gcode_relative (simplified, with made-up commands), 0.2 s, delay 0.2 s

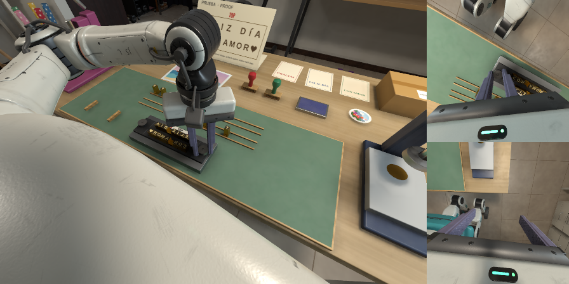R 270 -336 1039, 0 0 -100, 0 -100 0, 128. L 323 211 812, 0 0 -100, -70 72 0, 26. Base. Head 35 53. Camera 131 43 1178, 49 35 -80, 58 -82 0

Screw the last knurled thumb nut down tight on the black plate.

T2 G91 G1 X0.3 Y-0.1 Z0.0 A0.0 B0.0 C-22.5 S0.0
